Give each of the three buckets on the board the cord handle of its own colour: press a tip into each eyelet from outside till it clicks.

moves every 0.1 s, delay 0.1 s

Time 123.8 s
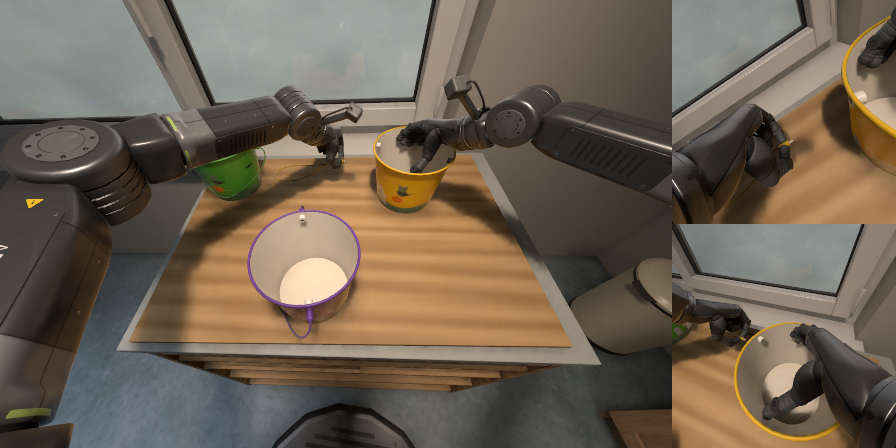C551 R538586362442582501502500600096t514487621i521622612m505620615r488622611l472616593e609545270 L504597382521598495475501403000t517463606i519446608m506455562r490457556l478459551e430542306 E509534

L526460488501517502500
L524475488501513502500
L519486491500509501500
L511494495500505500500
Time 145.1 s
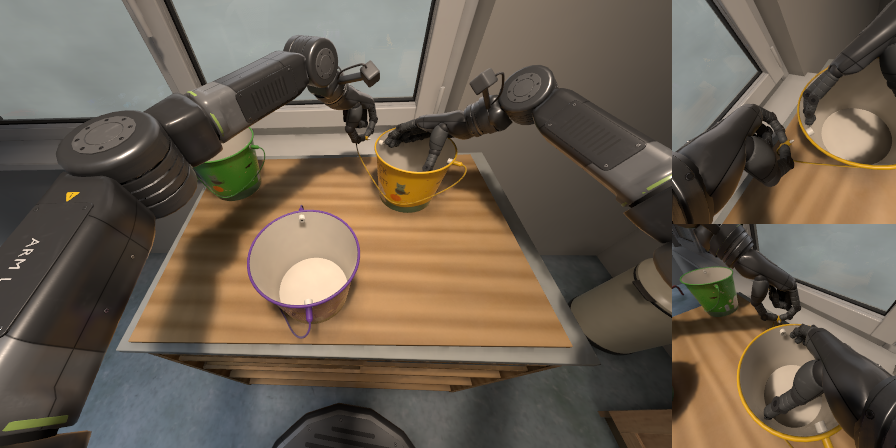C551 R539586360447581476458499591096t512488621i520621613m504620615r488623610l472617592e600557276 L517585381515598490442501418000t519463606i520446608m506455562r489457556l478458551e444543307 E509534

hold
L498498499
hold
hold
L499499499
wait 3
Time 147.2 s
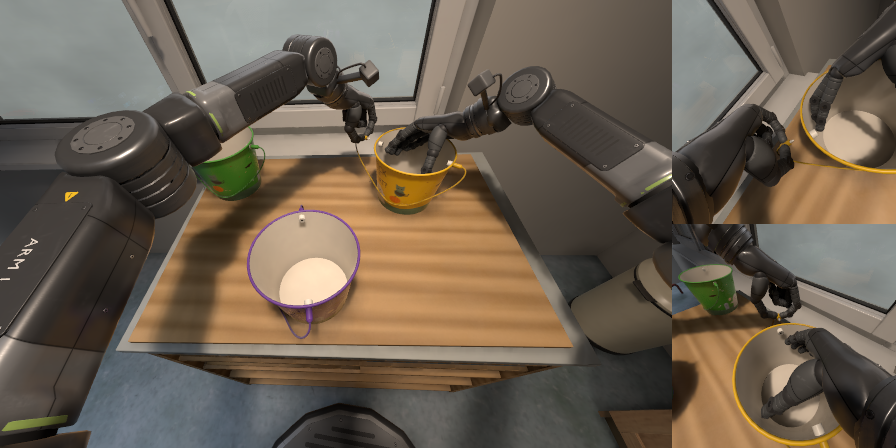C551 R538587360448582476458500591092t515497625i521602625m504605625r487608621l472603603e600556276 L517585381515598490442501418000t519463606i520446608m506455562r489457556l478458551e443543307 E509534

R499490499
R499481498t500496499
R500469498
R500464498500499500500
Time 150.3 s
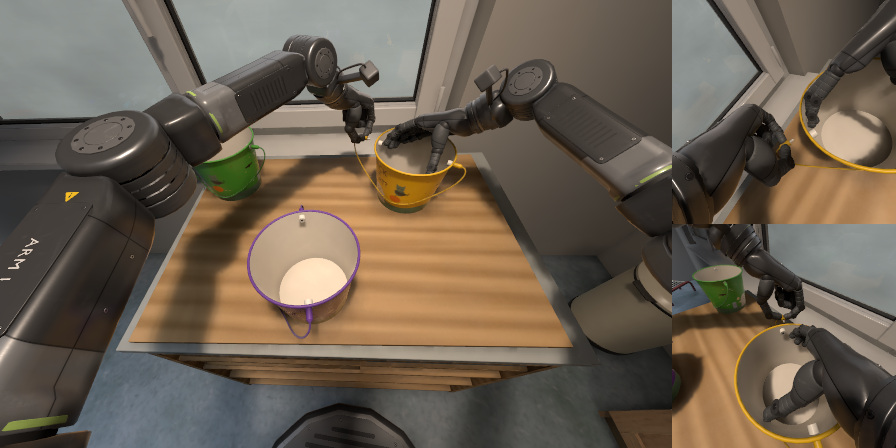C551 R539586359450582472451500587096t512486621i521621613m504618616r487621612l472616593e598556278 L517585381515598490442501418000t519463606i519446608m506455562r489457556l478458551e444543307 E509534

Rt503473483i500506496m499513493r500508494l498507493
Rt502470480i501506496m499514493r500508494l498507492
Rt503468478l498507492
R500501499t504481490i501501500m500507497r500504498l498505495
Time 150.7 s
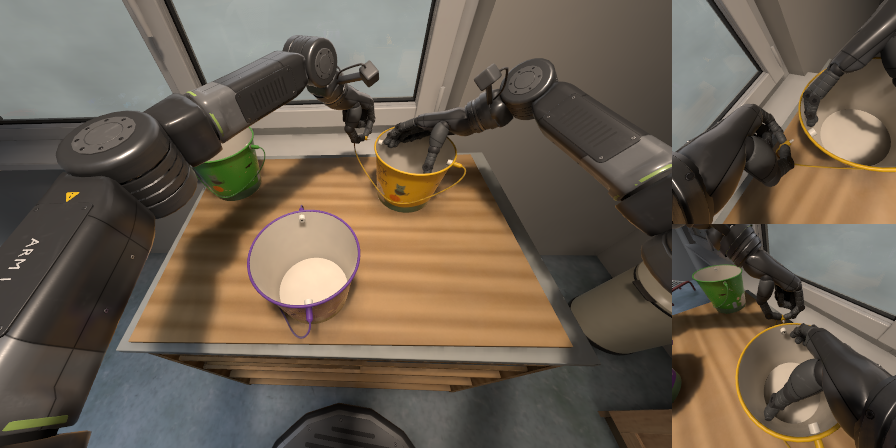C551 R539585359450582472451500587096t511488621i520622612m504619615r488623610l472617592e598556278 L517585381515598490442501418000t519463606i519446608m506455562r489457556l478458551e444543307 E509534

Rt504487495i501499502m500504499l499504496
Rt504486493i500499501r499503499
Rt503485492
R498501498t502484492i500501499
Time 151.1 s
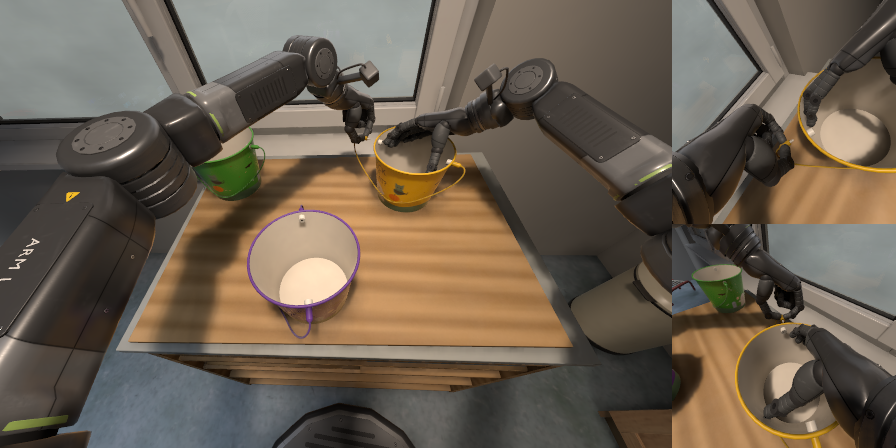C551 R539586360450582472451500587096t513488621i521622613m504621615r488624610l472617592e598556278 L517585381515598490442500418000t519463606i519446608m506455562r489457556l478458551e444543307 E509534

R499501498t502483492m500504498
R499502498
Rt503483492
R499503498i500501500
hold
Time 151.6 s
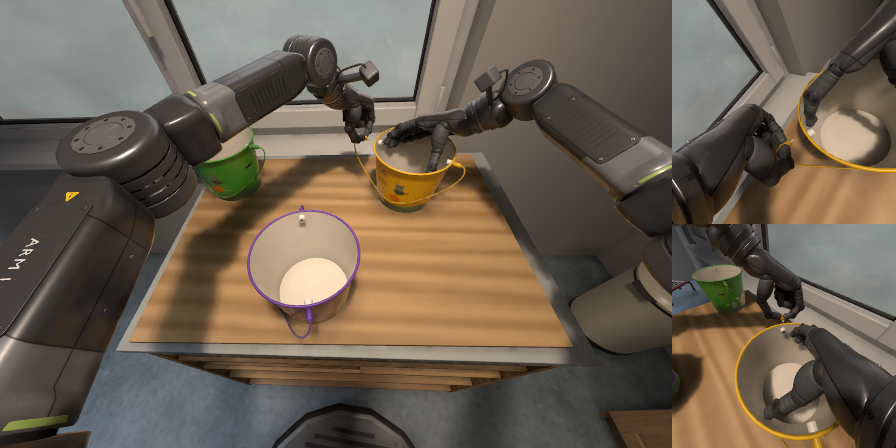C551 R539586360450582472451499587096t512488621i521623613m504620615r488623611l472617593e598556278 L517585381515598490442501418000t519463606i519446608m506455562r489457556l478458551e444543307 E509534

hold
Rt502482491i500501499
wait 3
R498502498500502499500
R498502498500504499500 L499498499
R497503498500505500500
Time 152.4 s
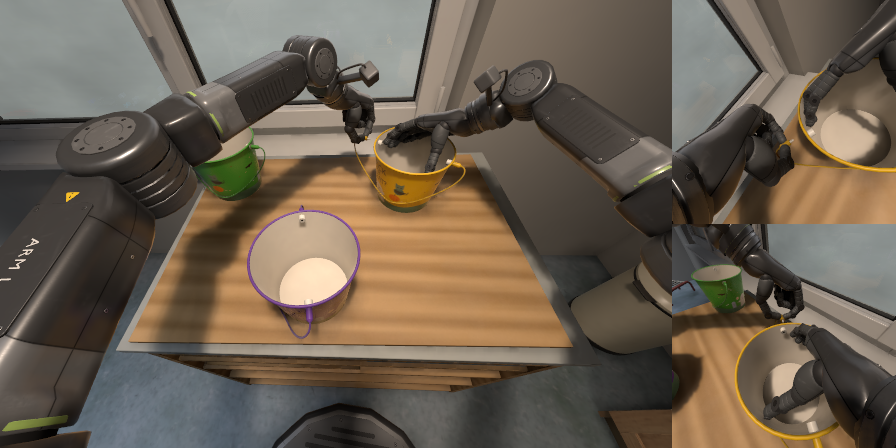C551 R539586360450582473453500588096t513488621i521623613m504620615r488623611l472616593e598556278 L517585381515598490442501418000t519463606i519446608m506455562r489457556l478458551e444543307 E509534

R498504498500505500500 L500498498
R497506498
R498506498500502500500
hold
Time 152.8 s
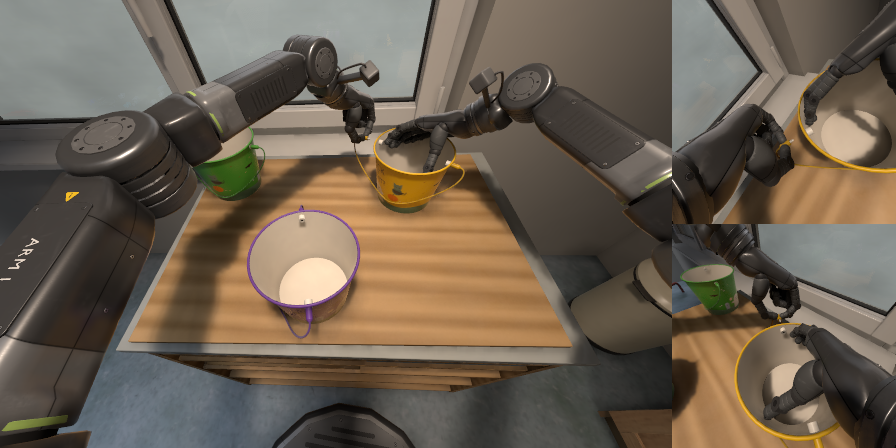C551 R539586360448582476458500591096t513488621i521622613m504619615r488623611l472616593e600557277 L517584381515598490442501418000t519463606i519446608m506455562r489457556l478458551e444543307 E509534

hold
R498504498
hold
Lt499491496i502511492
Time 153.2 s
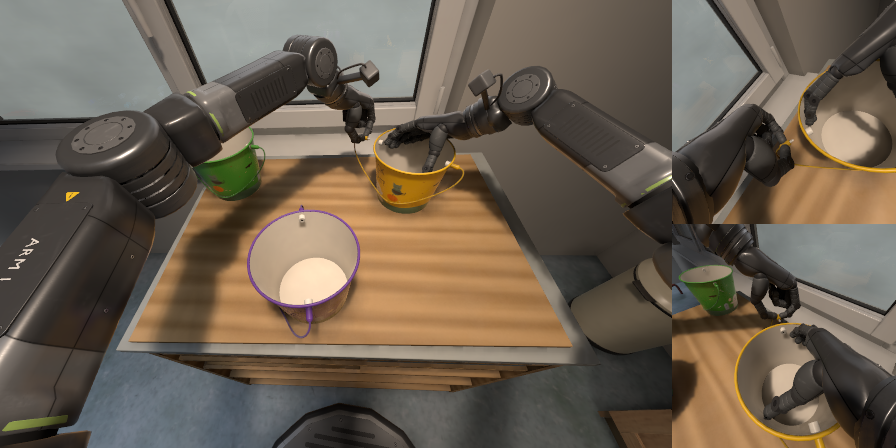C551 R538587360448582477458499591096t513488621i521622613m504619615r488623611l472616593e600557277 L517585381515598490442501418000t519463606i519446608m506455562r489457556l478458551e444543307 E509534

hold
hold
hold
hold
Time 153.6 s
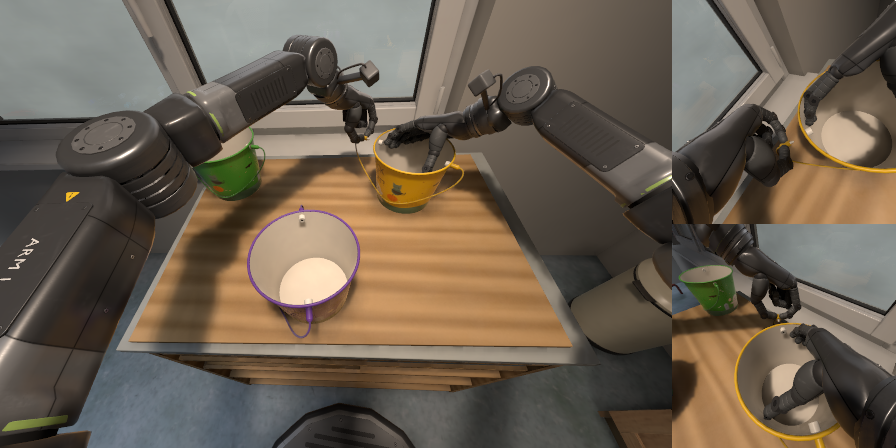C551 R538587360448582477458499591096t513488621i521622613m504619615r488623611l472616593e600557276 L517585381515598490442501418000t517464606i521446608m506455562r489457556l478458551e444543307 E509534

L503499496500499501500
L506499494500497501500
L509499492500497501500t502490495
L508500493501497500500
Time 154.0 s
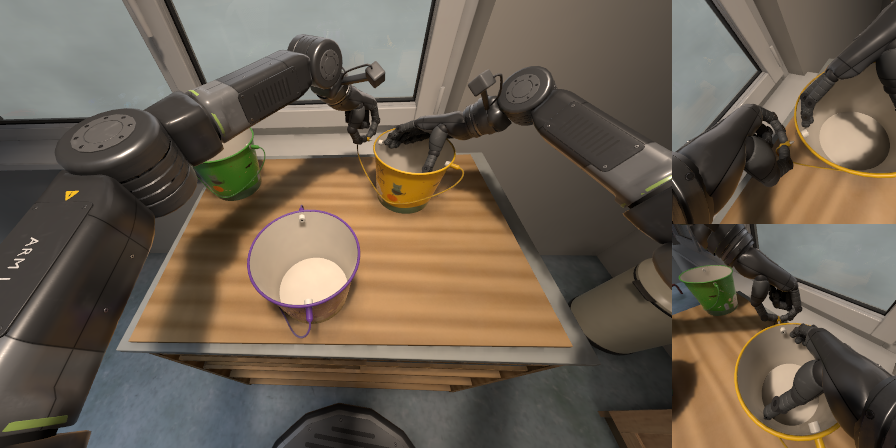C551 R538587360448582477458499591096t513488621i521622613m504619615r488623611l472616593e600557276 L519585380514598490444500417000t517464606i521446608m506455562r489457556l478458551e444542307 E509534

L507500494
L504499496500499500500
L502498497
L501497498
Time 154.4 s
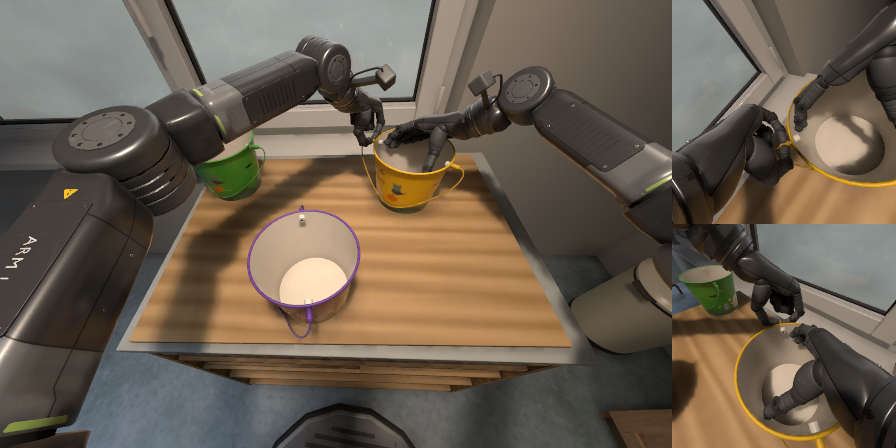C551 R538587360448582477458499591096t513488621i521622613m504619615r488623611l472616593e600557277 L521585378514599491446500416000t517464606i521446608m506455562r489457556l478458551e444542307 E509534

L501497498
L501497498
L502498496t502489494i501512491
L504499495t502486492i501514489
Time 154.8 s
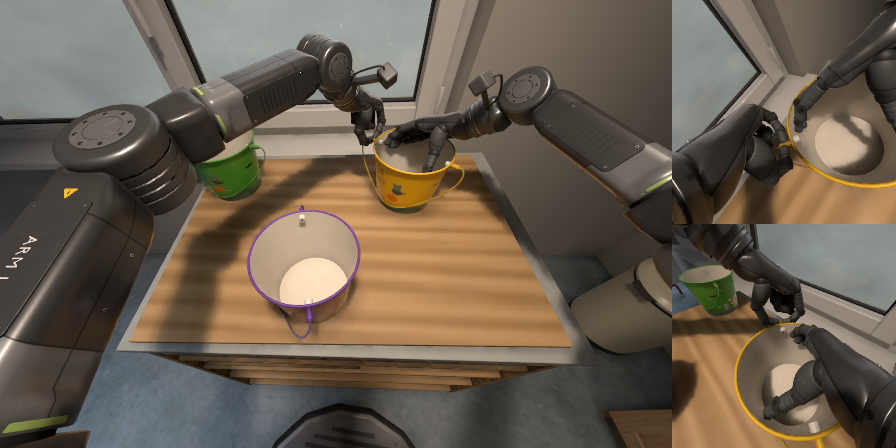C551 R539587360448582477458499591096t513488621i521622613m504619615r488623611l472616593e600557276 L521584378514599491446500416000t517464606i520446608m506455562r489457556l478458551e444541307 E509534

L505500494t503484491i502516488
L507500493t504482489i504518486
L509500492t504480488i504520484
L510499492t505478486i505521482
